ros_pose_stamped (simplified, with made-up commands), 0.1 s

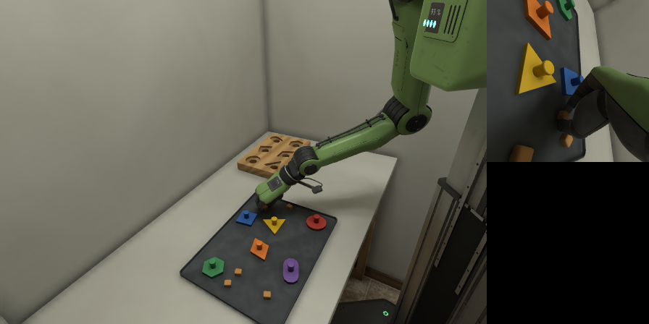R 378 -276 20, 18 -42 -89, 92 40 0, 4, tips 15 34 124, 16 62 125, 7 44 67, -10 41 59. Base. Camera 431 432 632, 1 -85 -52, -99 5 -9
pose: {position: {x: 0.3780, y: -0.2763, z: 0.0204}, orientation: {x: 0.534, y: 0.812, z: -0.130, w: 0.197}}
gripper: {position: 0.0040}
thumb: {thumb_x: 0.0154, thumb_y: 0.0339, thumb_z: 0.1244}
index: {index_x: 0.0158, index_y: 0.0618, index_z: 0.1255}
middle: {middle_x: 0.0066, middle_y: 0.0439, middle_z: 0.0669}
ring: {ring_x: -0.0099, ring_y: 0.0405, ring_z: 0.0588}
base: {forward: 0.0000, left: 0.0000, turn_left: 0.000}

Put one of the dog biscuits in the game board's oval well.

pose: {position: {x: 0.3775, y: -0.2794, z: 0.0374}, orientation: {x: 0.532, y: 0.811, z: -0.121, w: 0.211}}
gripper: {position: 0.0000}
thumb: {thumb_x: 0.0163, thumb_y: 0.0452, thumb_z: 0.1212}
index: {index_x: 0.0174, index_y: 0.0505, index_z: 0.1221}
middle: {middle_x: 0.0066, middle_y: 0.0439, middle_z: 0.0639}
ring: {ring_x: -0.0099, ring_y: 0.0412, ring_z: 0.0573}
